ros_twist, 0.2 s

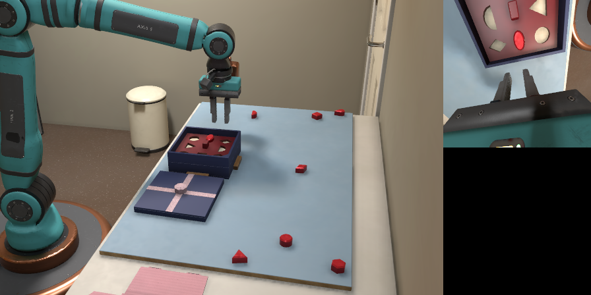R 644 198 99, 0 0 -100, -99 -15 0, 25. Base. Camera 1129 -1039 695, -32 83 -46, 93 36 -1

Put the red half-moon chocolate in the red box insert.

twist: {linear: {x: 0.038, y: 0.276, z: 0.000}, angular: {x: -0.01, y: 0.00, z: 0.07}}
gripper: {position: 0.025}
cmd_vel: {linear: {x: 0.000, y: 0.000}, angular: {z: 0.00}}
